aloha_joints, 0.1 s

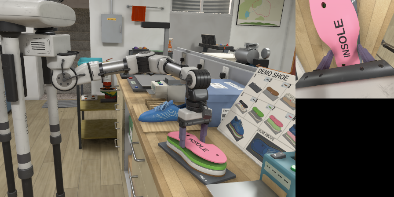R joints -19 101 94 85 -101 -88 -4, 770 -228 68, 0 1 -100, -88 -48 -1, 77. Torso joints 685. Base. Camera 626 -1043 445, -2 96 -27, 100 4 4
[-0.331, 1.766, 1.636, 1.476, -1.765, -1.533, -0.065, 0.70, 0.685, 0.000, 0.000, 0.000]

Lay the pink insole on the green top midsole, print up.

[-0.327, 1.760, 1.647, 1.477, -1.756, -1.527, -0.068, 0.69, 0.685, 0.000, 0.000, 0.000]
